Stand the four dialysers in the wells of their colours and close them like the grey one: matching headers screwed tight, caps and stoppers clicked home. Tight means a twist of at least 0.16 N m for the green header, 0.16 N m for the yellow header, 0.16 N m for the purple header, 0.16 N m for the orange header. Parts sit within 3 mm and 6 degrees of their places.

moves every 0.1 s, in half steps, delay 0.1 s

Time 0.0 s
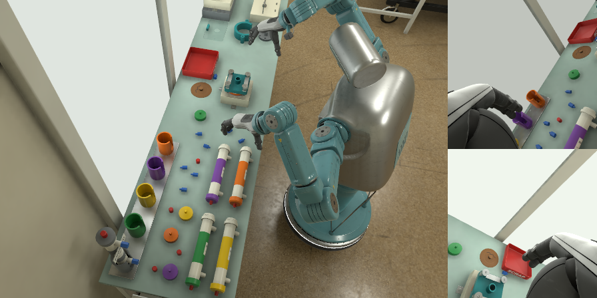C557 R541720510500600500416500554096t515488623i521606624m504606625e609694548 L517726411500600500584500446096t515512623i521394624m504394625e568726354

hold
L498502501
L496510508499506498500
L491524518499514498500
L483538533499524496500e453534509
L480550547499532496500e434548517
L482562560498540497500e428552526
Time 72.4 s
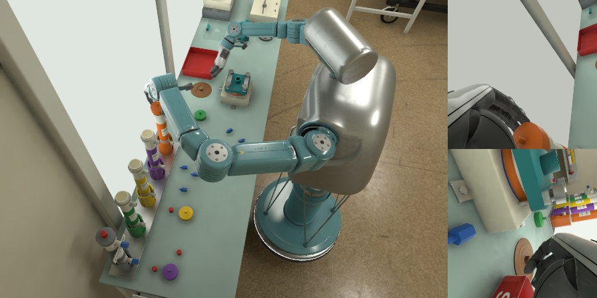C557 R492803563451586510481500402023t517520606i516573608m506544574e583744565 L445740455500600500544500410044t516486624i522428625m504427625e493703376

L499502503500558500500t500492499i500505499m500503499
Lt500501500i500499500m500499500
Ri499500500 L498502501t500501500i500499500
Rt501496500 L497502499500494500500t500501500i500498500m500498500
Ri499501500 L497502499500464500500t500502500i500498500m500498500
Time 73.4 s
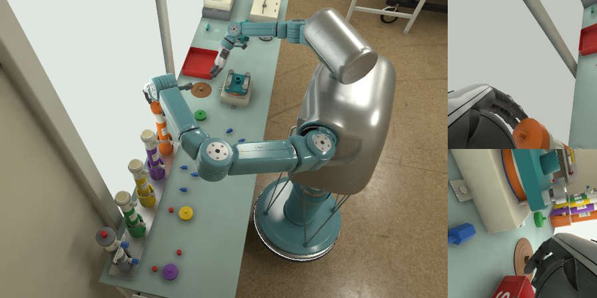C557 R492803563450586510481500402024t517520606i516574607m506544574e583744565 L445741455500600499573499431059t516491624i521418625m504418626e495696375

L498500504502398499500e498468552
L496500505500398500500
Ri500499500 L495500503498396501500e503476584
Rt503494500 L497502502500396500500
L497500502500398500500
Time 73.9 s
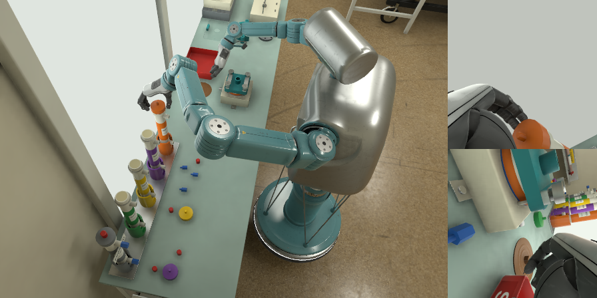C557 R492803563450586510481500402025t518519606i516573608m506544574e583744565 L444740456500600500598500519056t515489625i521418625m504418626e495690394

L499502503500398500500i500501500m500501500
Ri500501500 L502502503500424500500t500495500i500505500m500505500e512510583
Rt502494500 L501502504499464498500m500505500
L498502501497490499500t500495500i500505500m500505500
Lt500501500i500502500m500506500
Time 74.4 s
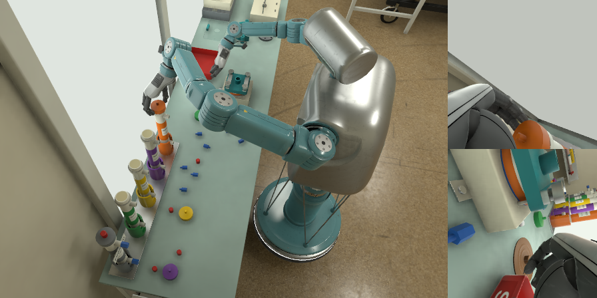C557 R492803563450586510481500402025t518518606i516574608m506544574e583744565 L444740456500600500568500574050t515486625i521421625m504421626e497692411

Rt502494500 L498502501500500500500t500496500i500503500m500502500
Rt502494500 Lt501486498i500508499m500503499
Lt502476496i500513498m500505498
Rt502494500 L498504504t502475495i500514497m500507498
Lt502475495i499517497m500510498
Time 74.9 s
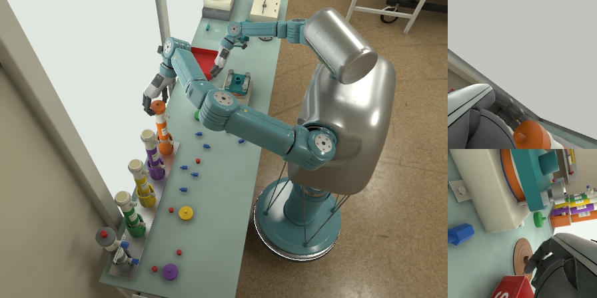C557 R492803563450586510481500402026t518517607i516574608m506544574e583744565 L444740455500600500567500574045t515484624i521423626m504423625e497692411

Rt502493500
hold
hold
L498502504500542500500
L498502504500586500500
L498504501502602499500e490486394
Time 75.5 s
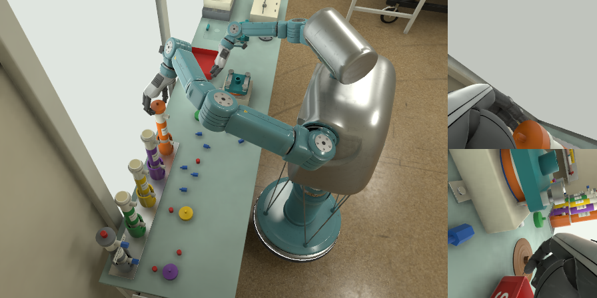C557 R492803563450586510481500402027t518516607i516574608m506544574e583744565 L444740456500600500581501558045t516484624i521424626m503425625e495691402

L499504503501602497500
L499504503499602498500
L498504501500602500500
L498504501502602499500t500475495e502526427
L498504501501602497500
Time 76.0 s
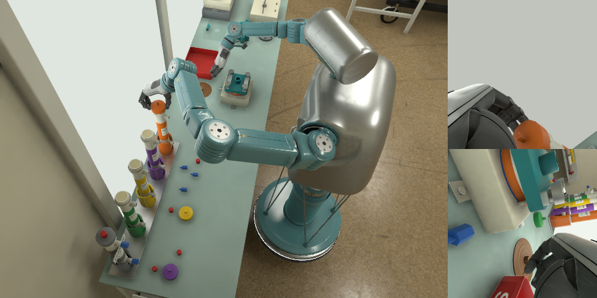C557 R492803563450586510480500402028t518516607i516574608m506544574e583744565 L445740456499600500594500467045t516484624i521424626m503425625e495694378

L498504501499600498500
L497504499500596500500
L497504499502592499500
L497504499501592497500t500476495i500516497m501508498
L497504502499570498500t500488498i500508499m501504499
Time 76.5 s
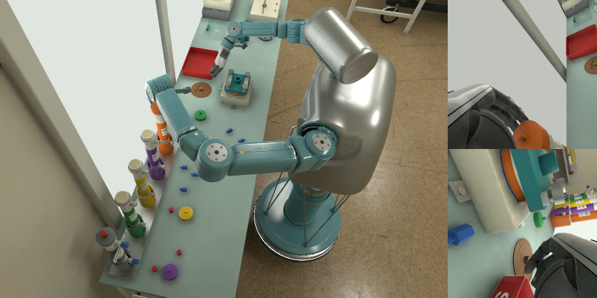C557 R492803563450586510480500402028t518516607i516574608m506544574e583744565 L445740456500600500533501406045t516484624i521424626m503425626e493704378

Lt500501500i499500500m499500500
Li499499500m500499500
Lt500501500i500498500m500498500
L497502502498474501500t500501500i500498500m500498500e504486481
L497502502498438501500t500503500i500497500m500497500
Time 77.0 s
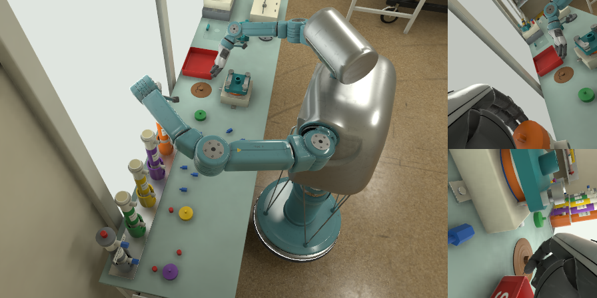C557 R492803563450586510480500402028t518516607i516574608m506544574e583744565 L445741456500600500512500401049t516487625i521422626m503423626e493705381

L499500503500414500500t500504500i500495500m500495500
L499500503502408499500t500502500i500497500
L498502504502406499500m501498500e508454504
L498502504500402500500
L497500507500398500500t500499500
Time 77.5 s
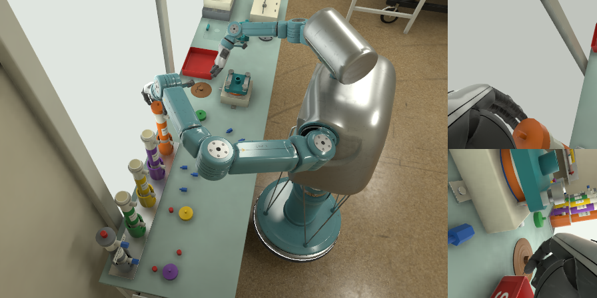C557 R492803563450586510480500402028t518516607i516574608m506544574e583744565 L445741455500600499581499441057t515489624i521418626m504418626e495693377

L496500505500398500500
L495502503500398500500
L495502503500396500500e502486594
L498502504500396500500
L498500504500398500500
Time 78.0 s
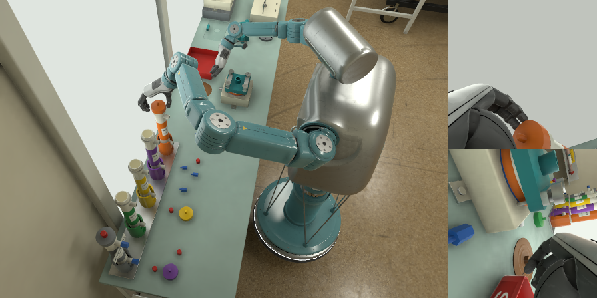C557 R492803563450586510480500402028t518516607i516574608m506544574e583744565 L444741456500600500595500532056t515489624i521418626m504418626e496689398

L499504503499414498500t500496500i500504500m500505500
L499504503499452498500t500495500
L499502503500484500500i500505500m500505500
Lt500496500i500505500m500506500
Lt500501500i500506500m500501500
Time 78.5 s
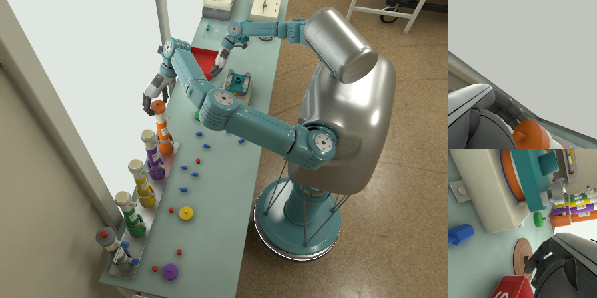C557 R492803563450586510480500402028t518516607i516574608m506544574e583744565 L444740456500600500567500574049t515486625i521422626m504422626e497692411

Lt500494499i500504499m500502499
L498502504499516498500t501483497i500508498m500504498e500488486
L498504504499554498500t502474495i500513497m500507498
L498502501500588500500i500514497
L498502501500600500500t501475495i500516497m500509498
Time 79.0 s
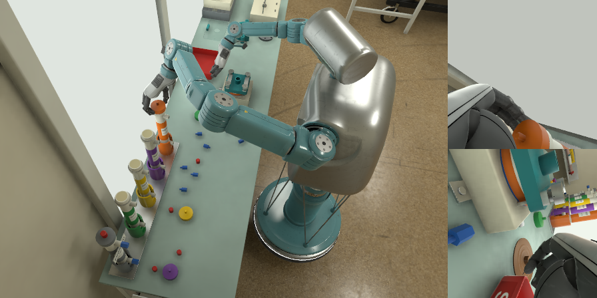C557 R492803563450586510480500402028t518516607i516574608m506544574e584744566 L445741456501600500579500561045t516484624i521423625m504424625e497690406

L498502501500602500500e496500400
L499502503502604499500i499516497
L498502501502604499500
L498502501500602500500e500528435
L498502501500600500500
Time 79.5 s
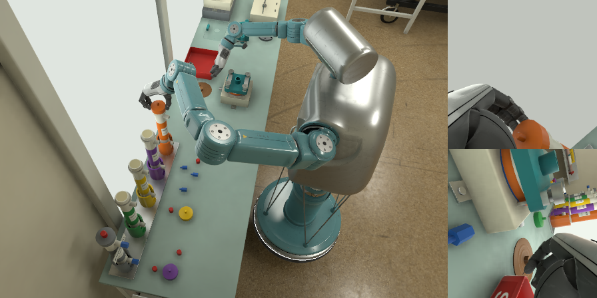C557 R492803563450586510480500402028t518515607i516574608m506544574e583744565 L445741456500600499592500461045t516484624i521424625m504424625e495693377

L498502501502598499500
L496502501502596499500
L496502501500594500500
L497502502500588500500t500480497i500513498m501507499
L498502501500558500500t500492499i500505499m500503499
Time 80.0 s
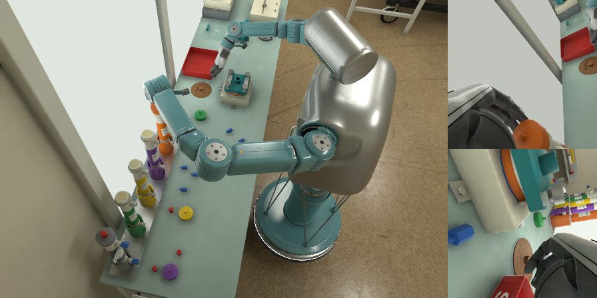C557 R492803563450586510480500402028t518515607i516574608m506544574e583744565 L445741456500600500536500407045t516484624i521424625m504424625e494702376

Lt500501500i500499500m500499500
Lt500501500
L497502502500494500500t500502500i500498500m500498500
L497502502500464500500t500502500i500498500m500498500e505482475
L497502502498428501500t500504500i500496500m500496500
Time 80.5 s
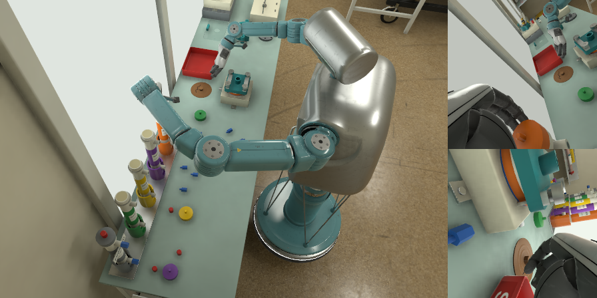C557 R492803563450586510480500402028t518515607i516574608m506544574e583744565 L445741456500600500513500401049t516486624i521422625m504422625e493704380

L498502504500410500500
L499502506502408499500t500502500
L498502504502404499500m500499500
L496500505500400500500t499499500e504458536
L496500505500398500500
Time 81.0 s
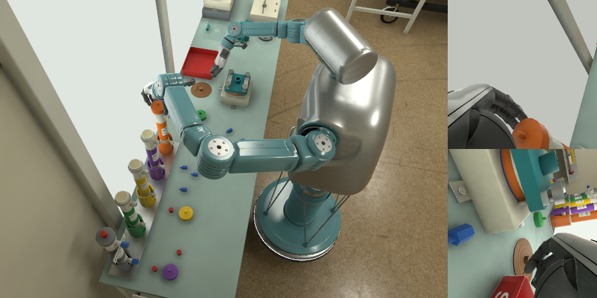C557 R492803563450586510480500402028t518515607i516574608m506544574e583744565 L445741456500600500584500446056t516490624i521418625m504418625e495693377

L496500505500398500500e501468574
L495502503500398500500
L497502502500398500500
L497504502500396500500e509500600
L498502504499396498500i500501500m501501500
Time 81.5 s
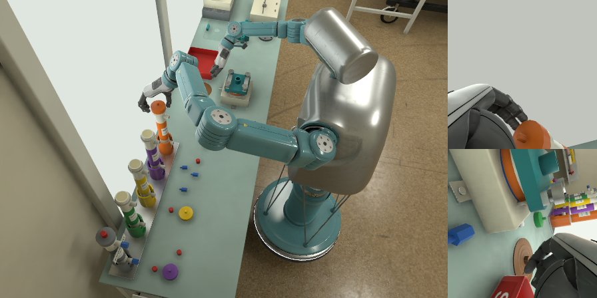C557 R492803563450586510480500402028t518515607i516574608m506544574e583744565 L444741456500600500596500528056t515489624i521418625m504418625e496688394

L501502504499424498500t500495500i500505500m501505500
L501504504500464500500
Lt500495500i500505500m500505500
Lt500501500i500505500m500505500
Lt500499500i500501500m500501500
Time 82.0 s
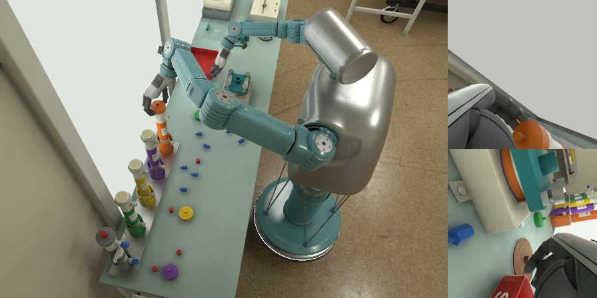C557 R492803563450586510480501402028t518515607i516574608m506544574e583744566 L444741456500600501567500574048t515486625i521423625m504423625e498691411

L498502501499500498500t501489498i500505499m500502499
Lt501478496i500510498m500504498
L498502504t502475495i499514498m500507498
Lt501477496m500508498
Lt501476495i499516497m500510498
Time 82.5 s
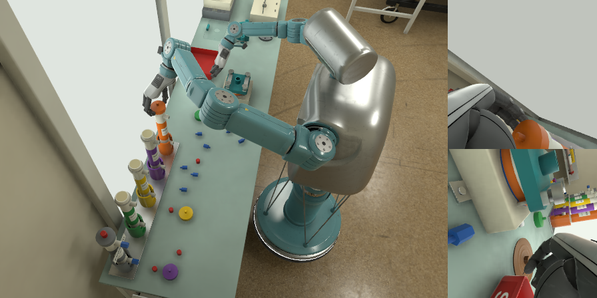C557 R492803563450586510480500402028t518515607i516574608m506544574e584744566 L444741456500600500567500574045t515483624i521424625m504423625e498691411

hold
L498502501500526500500
L498502501500568500500e491478425
L498502501500594500500
L498502501500602500500
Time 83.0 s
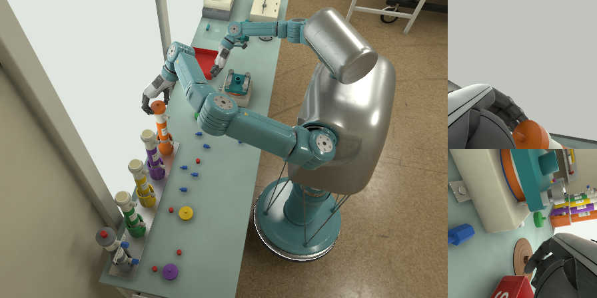C557 R492803563450586510480500402028t518516607i516574608m506544574e583744565 L445741456500600500587500549044t515484624i521424625m504424625e497689404

L499502503500604500500
L498502501501604497500e500514409
L498504501501602497500
L500504500500602500500
L497502499500600500500
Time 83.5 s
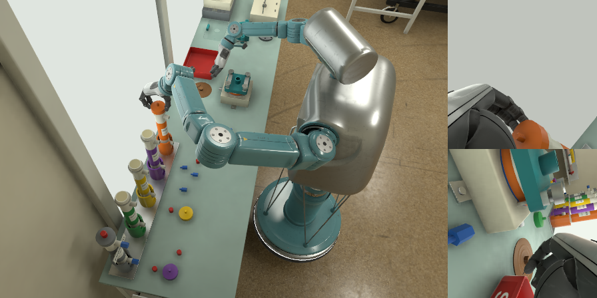C557 R492803563450586510480500402028t518515607i516574608m506544574e583744565 L445741456500600499586500448044t515484624i521424625m504424625e495693377

L497502499502598499500
L496502501502594499500
L496502501500592500500
L497502502500582500500t500484498i500510499m500506499
L497502502500548500500t500496500i500502500m500501500
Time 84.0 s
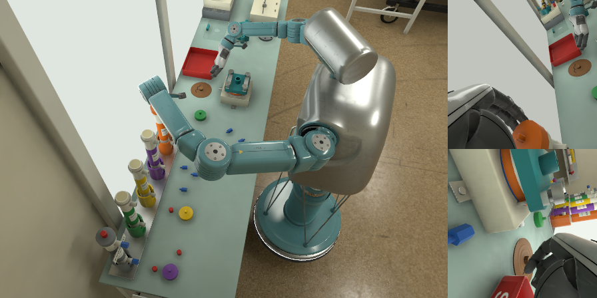C557 R492803563450586510480500402028t518515607i516574608m506544574e583744565 L445741455499600500524500403045t515484624i521424625m504424625e494702376

Lt500501500i500499500m500499500
L498504501t500501500i500499500m500499500
L498504501499486498500t500501500i500498500m500498500
L497504502499452498500t500502500i500498500m500498500
L498502504500422500500t500504500i500495500m500495500
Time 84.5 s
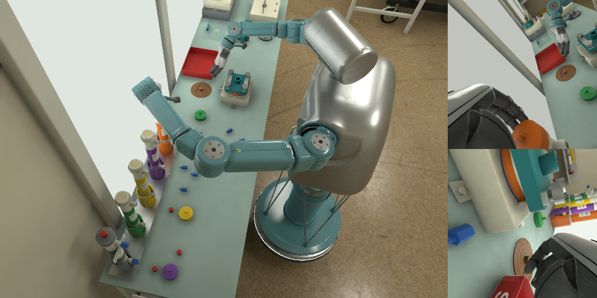C557 R492803563450586510480500402028t518515607i516574608m506544574e583744565 L445741455500600500526500404050t515486625i521421626m504421626e493703377

L498500504500410500500t500503500i500496500m500496500
L499500506500406500500i500498500
L497502507500402500500
L496502505500400500500
L495500503500398500500e499468556
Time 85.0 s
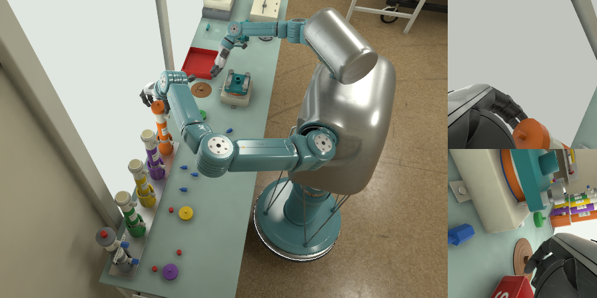C557 R492803563450586510480500402028t518515607i516574608m506544574e583744565 L445742456500600499587499451057t515489625i521418626m504417626e495696376

L495500503501396502500
L495500503501396502500e503480587
L497502502500398500500
L498502504500398500500
L499504503499402498500t500497500i500502500m501503500
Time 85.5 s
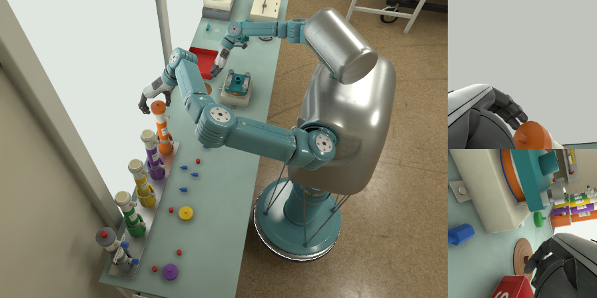C557 R492803563450586510480500402028t518515607i516574608m506544574e583744565 L444741455499600500591500542057t515489625i521418626m504417626e495690396

L499504503499434498500t500495500i500505500m501505500
L499504503500474500500t500495500i500505500m500505500
Lt500495500i500505500m500506500
Lt500501500i500502500m500506500
L498502504t500498500i500502500m500501500
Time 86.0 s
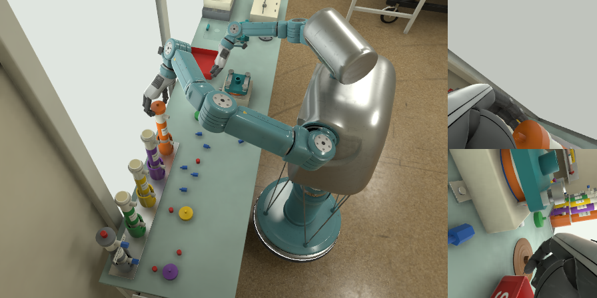C557 R492803563450586510480500402028t518515607i516574608m506544574e583744565 L444741455499600500567500574048t515486625i521423626m504424626e497693410

L498502504499504498500t501487498i500507499m500503499
L498502504499530498500t501477496i500513498m500505498e497486471
L498502504500562500500t501475495i499515497m500507498
L498502501500578500500i499515497m500508498
L498500501500582500500t501476495i499517497m500510498
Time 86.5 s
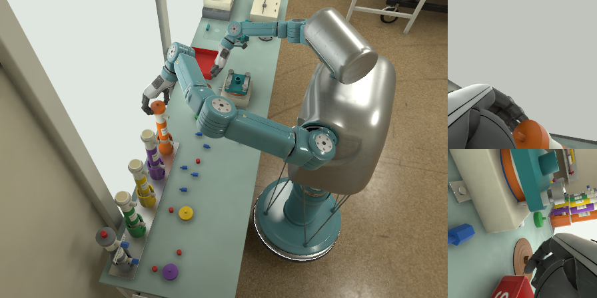C557 R492803563450586510480500402028t518515607i516574608m506544574e583744565 L444741456500600500590500544045t516484624i521424625m504424625e495691399

L499502503500584500500e498498417
L499502503502582499500
L498502501502574499500
L498502501500566500500
L498502501500562500500
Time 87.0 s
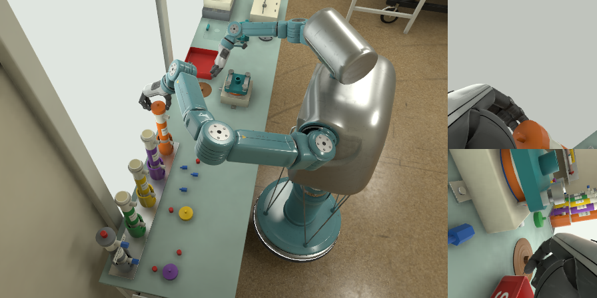C557 R492803563450586510480500402028t518515607i516574608m506544574e583744565 L445741456499600500598501479045t516484624i521424626m503424626e495692383

L497502502499560498500
L497502502499560498500e503514472
L498502501500562500500t499475494
L498502501500562500500
L497502499499560498500t496475494
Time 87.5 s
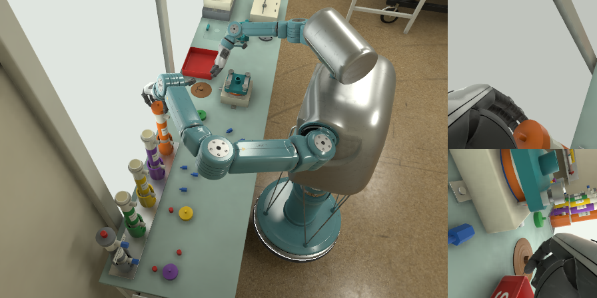C557 R492803563450586510480500402028t518515607i516574608m506544574e583744566 L445741456499600500567501426044t519484624i521424626m503425626e495698374

L498502501500548500500
L498502501500532500500t493476495i500517496m502508498
R498502501500500500500 L498502501500500500500
Lt490476495
hold
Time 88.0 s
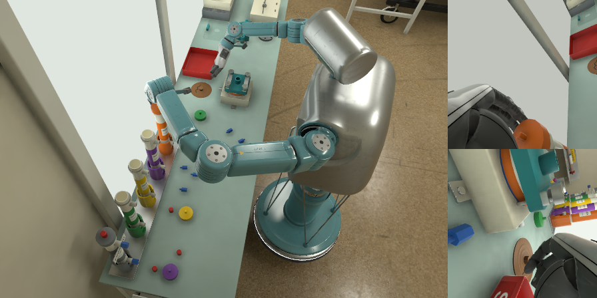C557 R492802563450586511480501402030t519513608i516574608m506544574e584744566 L445742456499600501553501415044t520484624i521424625m504425626e494701374

hold
L498502501
Lt490476494
R510494501 L498502501500484500500t492466490i500523494m501511496
R527476497 L498502501499458498500t492464489i500524494m501512496
R534466494497516495500t498504499 L499500498499458498500t494463489m501513496
R534472494496538486500t497506499 L501500497500478500500t499464489
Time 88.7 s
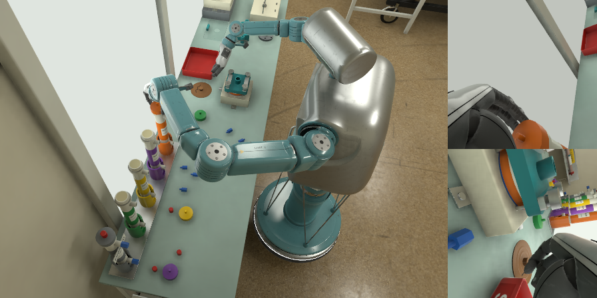C557 R494800563450586511480501402032t520512608i516574608m506544574e587743568 L445742456500600500566500425044t513483624i522425625m504424626e495699374

R534484494491556479500t497508498i501495500
R534490497486570478500t499511499 Lt505464489
R532496498480576477500t499505499i500495500
R529498500478578478500t500503500i500497500 L500502500
R530502502476580482500 Lt506464489m500515495
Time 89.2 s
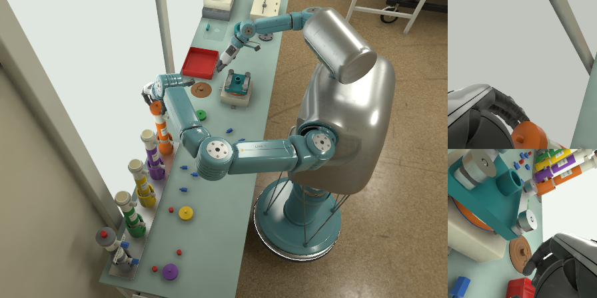C557 R506796562479595521428500431018t517523606i517569608m506544574e601735574 L445741456500600500573500432044t510483624i522426625m505423626e495698374

R532508505474580486500e526488507
R529518505472578490500t500499500e525494505 Lt506467491i498520495m500514496
R525526505472574494500t500504499i501495498m500500498 Lt506474494i498516496m500511497
R519536504477558498500t500502500i500500501m499500500
R514540503486538500500t500503499i500497499m500500499 Lt505470492i499519495m500512496
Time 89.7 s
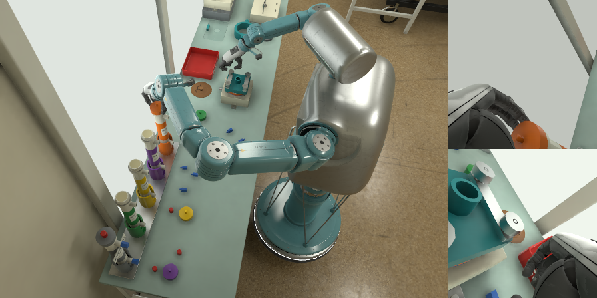C557 R514801563499600505400500494015t517525606i518565607m506543573e608735575 L445742456500600500573500431044t512484624i521425625m504424625e495698374

R507532500493520500500t500501501i499502501m500500501 Lt504473494i499517496m500511497
Lt504471493i499518496
Lt504468491i499520495m500512497
Ri500501500 Lt504464489i499522494m500513496
Lt504463488i499523493m501514496
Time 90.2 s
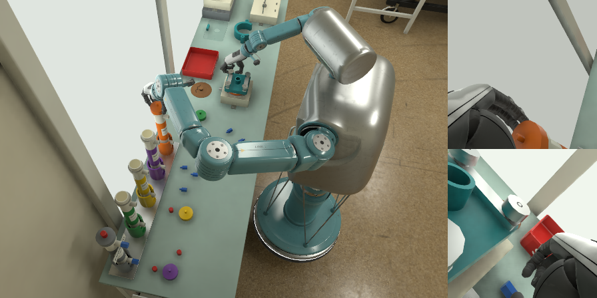C557 R515806563499600500400499507014t517527607i517567608m506543574e608737574 L445742456500600500573500431044t514484624i521425625m504424625e495698374

R500502500
Lt504463489
L503500501
hold
Lt504470493i499518496m500511497
Lt504473494i499516497m500510498
hold
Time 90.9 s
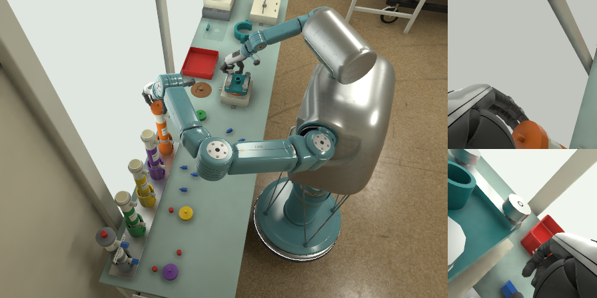C557 R515806563499600500400499506014t517527607i517567608m506543574e608737574 L445742456500600500573500431044t515484624i521425625m504424625e495698374

hold
hold
R500514500 Lt502468492i499521495m500512497
R502528499499498498500 Lt502465490i499523494m500513496
R502532499 Lt503463489i499524493m501514496
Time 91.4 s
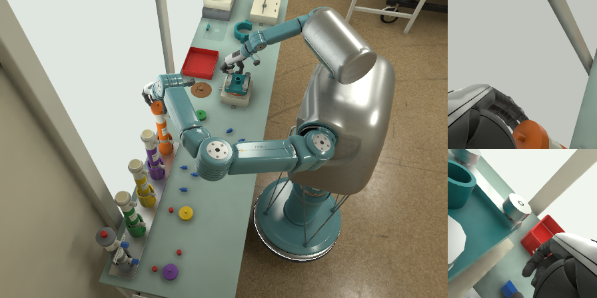C557 R515807563499600500400499506014t517527607i517567608m506543574e608738574 L445742456500600500573500431044t516484624i521425625m504424625e495698374

R500526500t501503499i500497500
R500516500t501505499i501495500
hold
R500502500t500503500i500495500
Ri500495500
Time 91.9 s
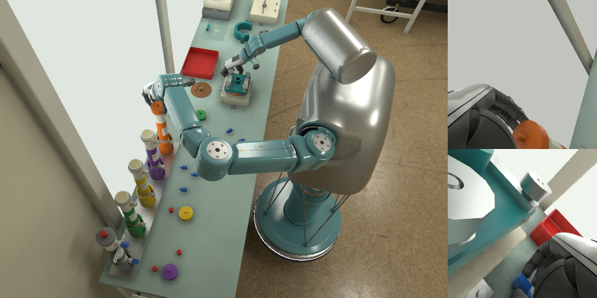C557 R516813562500600499400500505008t518531606i518563608m506543574e607740573 L445742456500600500573500431044t516484624i521425625m504424625e495698374

Rt500500499i500497498 Lt501469492i499519496m500511497
Rt501507496i502491495m500500498 Lt501473494i499517497m500510498
Rt502515492i503486491m500500497
Rt502517491i503485491m500500497 Li499517496
R498496501t502518491i503485492m500500497
